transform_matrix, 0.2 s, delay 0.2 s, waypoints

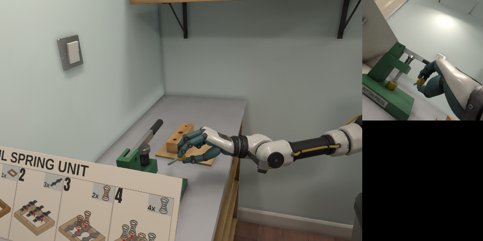R 571 -449 107, 89 -9 -44, 44 -6 90, 11, tips 15 34 124, 23 60 125, 6 61 124, -10 43 56, -22 42 51. Base. Camera 704 192 518, -18 -89 -42, -98 22 -4
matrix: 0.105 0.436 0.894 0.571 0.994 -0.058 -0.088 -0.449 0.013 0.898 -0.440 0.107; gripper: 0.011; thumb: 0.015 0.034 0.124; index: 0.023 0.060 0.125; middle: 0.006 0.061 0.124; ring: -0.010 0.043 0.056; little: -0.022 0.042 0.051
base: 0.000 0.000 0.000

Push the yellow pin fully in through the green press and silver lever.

matrix: 0.189 0.183 0.965 0.574 0.982 -0.053 -0.182 -0.368 0.018 0.982 -0.189 0.132; gripper: 0.000; thumb: 0.016 0.052 0.117; index: 0.022 0.051 0.122; middle: 0.005 0.051 0.120; little: -0.021 0.041 0.051
base: 0.000 -0.001 0.000
